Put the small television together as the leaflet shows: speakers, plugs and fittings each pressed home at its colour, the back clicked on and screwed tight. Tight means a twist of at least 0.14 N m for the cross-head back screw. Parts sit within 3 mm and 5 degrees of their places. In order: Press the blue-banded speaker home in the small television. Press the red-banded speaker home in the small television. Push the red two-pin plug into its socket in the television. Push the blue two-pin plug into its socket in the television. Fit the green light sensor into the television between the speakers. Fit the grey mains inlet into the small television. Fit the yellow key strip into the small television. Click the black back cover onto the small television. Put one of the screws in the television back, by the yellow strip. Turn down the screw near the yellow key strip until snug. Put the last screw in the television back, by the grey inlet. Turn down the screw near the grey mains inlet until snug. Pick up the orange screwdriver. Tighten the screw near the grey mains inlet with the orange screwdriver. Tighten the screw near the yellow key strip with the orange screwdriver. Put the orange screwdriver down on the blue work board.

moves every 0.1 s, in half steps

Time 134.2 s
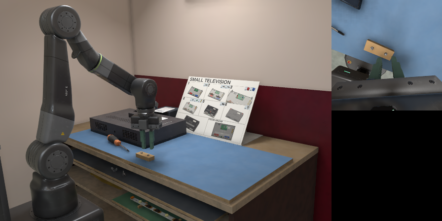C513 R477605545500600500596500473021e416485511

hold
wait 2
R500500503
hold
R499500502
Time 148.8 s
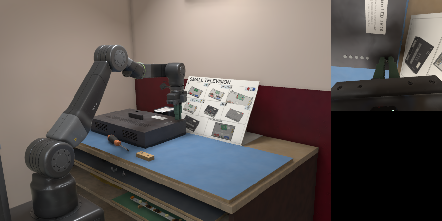C513 R510597624500600500567500574008e445517561

R498498496499622502500
R496498495499622502500
R496498495500622500500
R496498495500622500500
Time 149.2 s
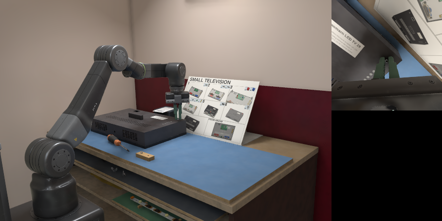C513 R510597624500600500600500504008e445517560

R496498495499622502500
R496498495500620503500
R496498495500620503500
R496498495499622502500
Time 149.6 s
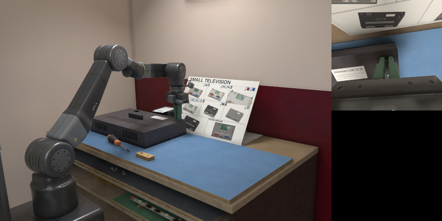C513 R510598624500600501557501418008e445517560

R498498496499622502500
R498498496499622502500
R498498496499622502500
R498498496500622500500
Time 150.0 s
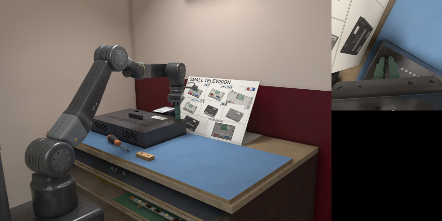C513 R510598624500600500481500402008e445517560

R498498496500620500500
R498500496499620502500
R498500496499622502500
R498500496500622500500
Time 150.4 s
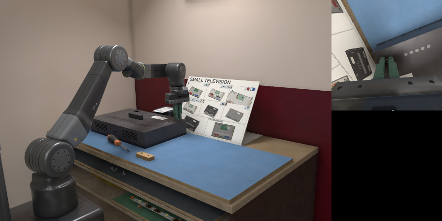C513 R510598624500600500407500464008e445517561

R498500496500622500500
R496500495500614500500
R496500495499572502500
R496500495499526502507
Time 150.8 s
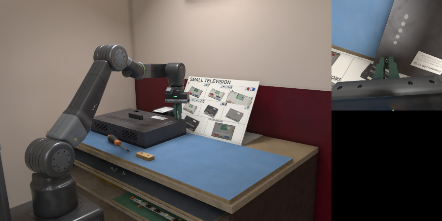C513 R510598624501600500407501538008e445517560

hold
hold
hold
R498498499500492500500
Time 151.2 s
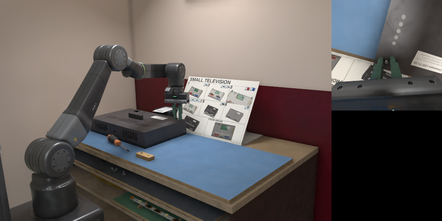C513 R510598623500600500408500539015e445517560

R500498500500450500500
R501498498500406500500
R500498497500384500500
R498498499500380500500
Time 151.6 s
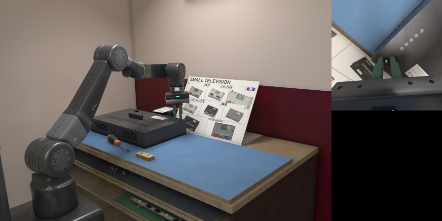C513 R510598623500600500402500482015e445517560

R498498499500380500500
R498498499500380500500
R500498497500380500500
R500498497500380500500
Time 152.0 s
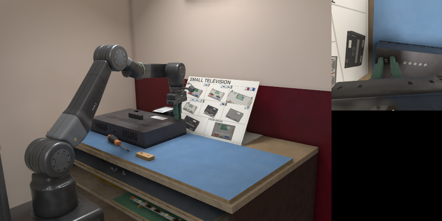C513 R510598623500600500453500412015e445517560

R500498497500380500500
R498498499500380500500
R498500499500380500500
R500500500500380500500
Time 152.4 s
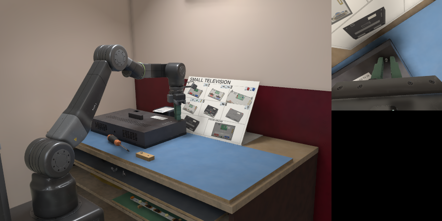C513 R510598623500600500541500409015e445517560

R501498498500380500500
R500498497500380500500
R497498498500380500500
R498498499500380500500
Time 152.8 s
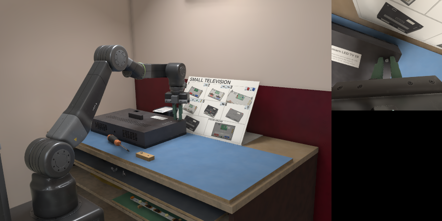C513 R510598623499600500597501475015e445517560

R500498497500380500500
R500498497500380500500
R498498499500380500500
R498498499501380498500
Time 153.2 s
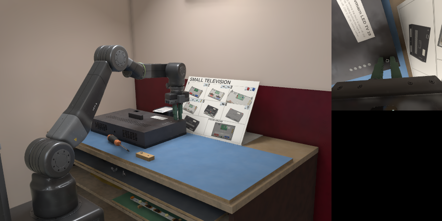C513 R510598623499600500580501561015e445517561

R498500499501380498500
R500498497500380500500
R501498498500380500500
R500498500500380500500
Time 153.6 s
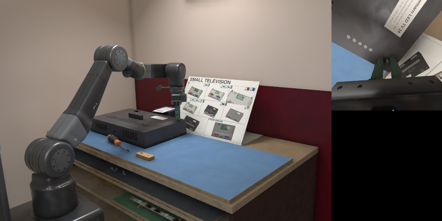C513 R510598623500600500513500599015e445517561

R498498499500380500500
R498498499500388500500
R500498497500430500500
R500498497501476498493
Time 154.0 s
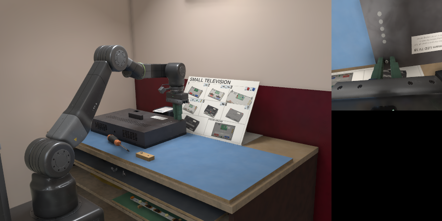C513 R510598623500600499433501575015e445517561

hold
R498498499500500500500
hold
hold
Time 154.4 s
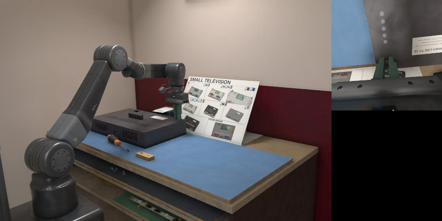C513 R510598623500600500432501573008e445517561

R500498497500500500497
hold
hold
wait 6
R500498497500550500500
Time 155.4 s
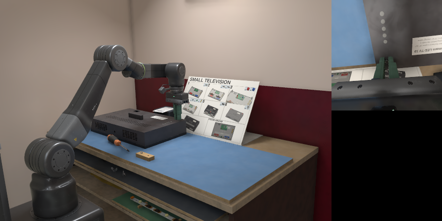C513 R510598623500600500432501573007e445517561

R500498497500600500500
R501498496500620500500
R501498496500622500500
R501498496500620500500
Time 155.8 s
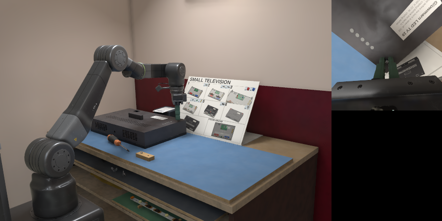C513 R510598624500600500507500600007e445517561

R501498496500620500500
R502498494500620500500
R500498493500622500500
R500498493498622499500
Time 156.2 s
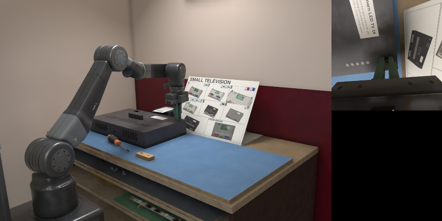C513 R510598624500600501575500566007e445517560

R500498493497620500500
R499498492499620502500
R499498492499622502500
R499500492499622502500
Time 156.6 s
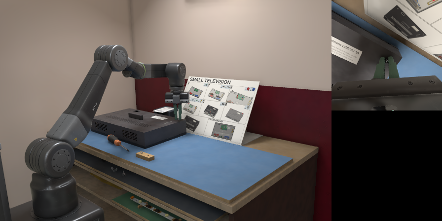C513 R510598624500600501595500470007e445517560

R498500493499620502500
R498500493499620502500
R498500493499620502500
R496500495499620502500
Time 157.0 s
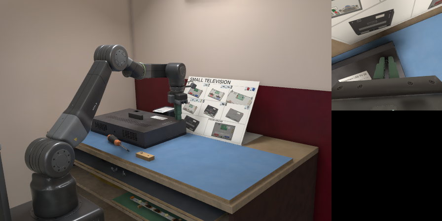C513 R511598624500600501546501411007e445517560

R496500495499620502500
R496500495499620502500
R496500495500622503500
R495500496500622503500
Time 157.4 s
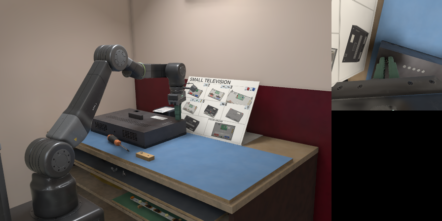C513 R511598623501600501449501414007e445517560

R497500498499620502500
R497500498499620502500
R497500498500620500500
R498500499500620500500
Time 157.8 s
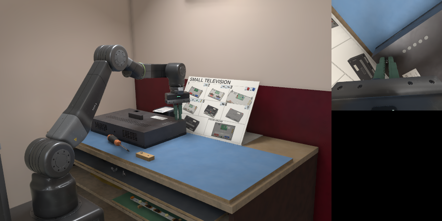C513 R510598623501600500401501487007e445517560

R498500499500612500500
R498500499500570500500
R498500499500524500507
hold
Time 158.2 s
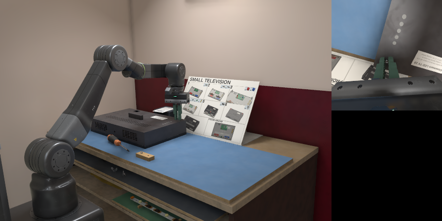C513 R510598623500600500408501539007e445517561

hold
hold
R500498497502492501500
R500496497502450501500
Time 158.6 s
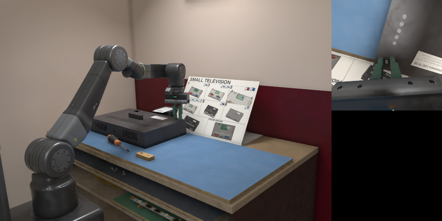C513 R510598623500600500407500537014e445517560

R501498498500406500500
R500498500501386498500
R498498499500380500500
R498496499500380500500
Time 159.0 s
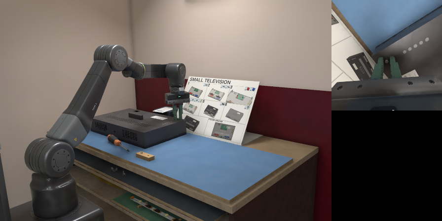C513 R510598623500600500408500460014e445517560

R498500499500380500500
R500500497500380500500
R500498497500380500500
R498498499500380500500
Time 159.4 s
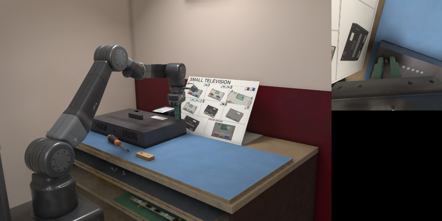C513 R510598623500600500474500403014e445517560

R498498499500380500500
R498498499500380500500
R500498497500380500500
R500498497500380500500
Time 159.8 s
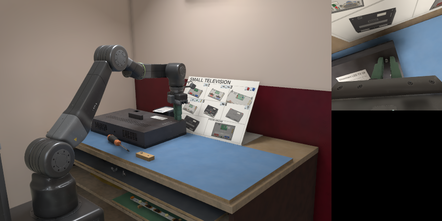C513 R510598623500600500550500414014e445517560

R500498497500380500500
R498498499500380500500
R498498499500380500500
R498498499500380500500
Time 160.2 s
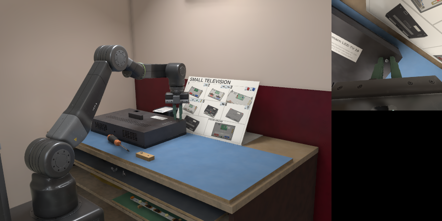C513 R510598623500600500600500497014e445517561

R500500497500380500500
R500500497500380500500
R500498497500380500500
R498498499500380500500
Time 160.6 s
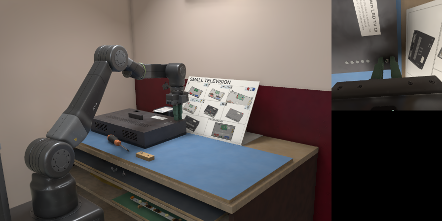C513 R510598623500600499572501569014e445517561

R500498500500380500500
R500498500500380500500
R500498497501380498500
R498498499503380500500
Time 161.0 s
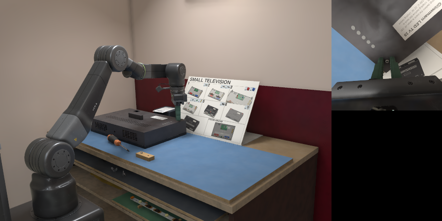C513 R510598623500600499480501598014e445517561

R498498499500388500500
R500498497500430500500
R498498499500474500493
hold
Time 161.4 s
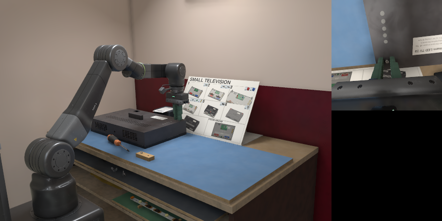C513 R510598623500600500432500574014e445517560

hold
hold
hold
R500498497500502500497
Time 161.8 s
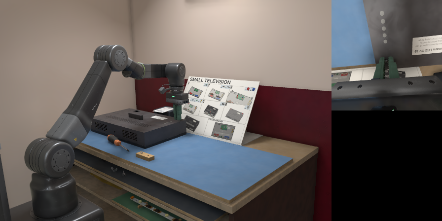C513 R510598623500600500432500573008e445517561

hold
hold
R500500497500550500500
R500500497500600500500
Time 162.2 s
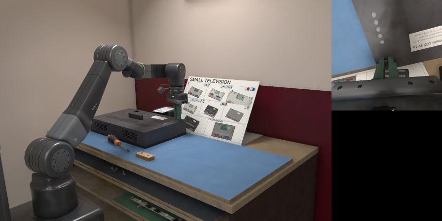C513 R510598623500600500444500583007e445517561

R500500497500618500500
R501500496500620500500
R501500496500620500500
R501500496500620500500
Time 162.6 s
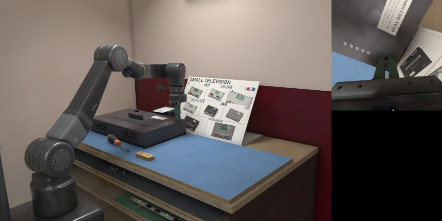C513 R510598624500600500539500592007e445517561

R501500496500620500500
R499500494500620500500
R499500494499620502500
R499500494499620502500
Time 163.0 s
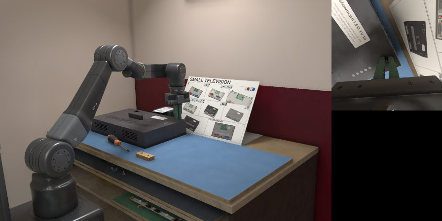C513 R510598624500600501596500526007e445517560

R499500494497622500500
R499500494497622500500
R498500493499620502500
R498500493500620500500
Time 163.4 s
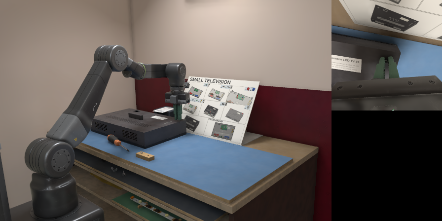C513 R510598624500600500586500450007e445517561

R498500493499620502500
R498500493499620502500
R496500495499620502500
R496500495499620502500
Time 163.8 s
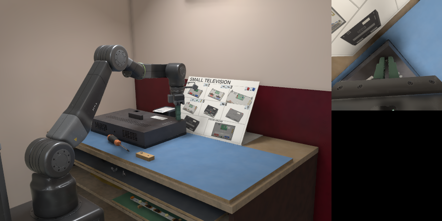C513 R510598624500600501503500400007e445517560

R496500495499620502500
R498500496499620502500
R498500496500620500500
R497500498500620500500
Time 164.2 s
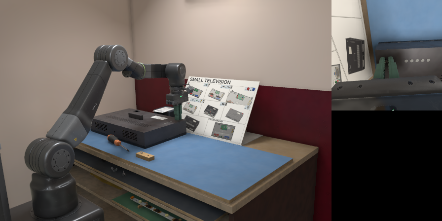C513 R510598623501600500423501436007e445517560

R497500498500620500500
R497500498500620500500
R497500498502620501500
R500500497502612501500
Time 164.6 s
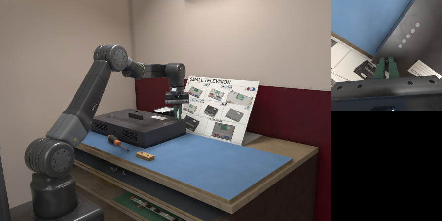C513 R510598623500600501402500519007e445517560

R500500497500570500500
R500500497500526500507
hold
hold
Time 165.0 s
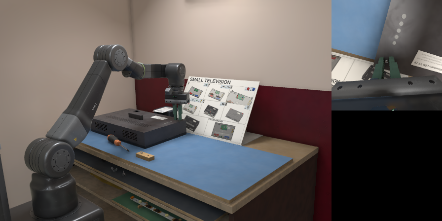C513 R510598623500600500408500540015e445517560

hold
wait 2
R498490499
R498478496500496500500
R492458484501482498500
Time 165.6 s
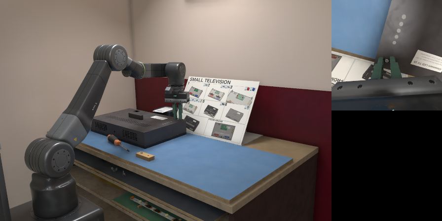C513 R510597623500600500408500539014e445516560

R482446467501464498500
R468450443502436497500
R458466426502414497500
R451480416500404497500
